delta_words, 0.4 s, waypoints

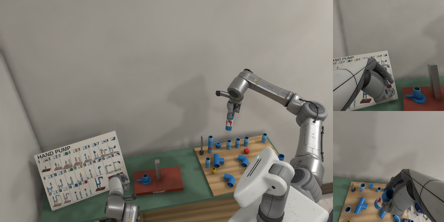R 276 976 1267, -13 98 -18, 30 21 93, 25, tips 15 30 134, 26 71 136, 7 71 135, -11 46 60. L -266 1160 1021, 24 73 65, 45 51 -74, 12, tips 16 -37 134, 26 -64 135, 6 -65 135, -11 -44 71. Base. Camera 1300, -3 58 81, 100 6 0

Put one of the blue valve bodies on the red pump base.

R left 143 up 25 near 43 tipaway 3 ccw 13 tipright 1 close 15t502523493i498487496m500490496r500499501 L right 0 open 1t500500500i500500500m500500500r500500499 B500500500
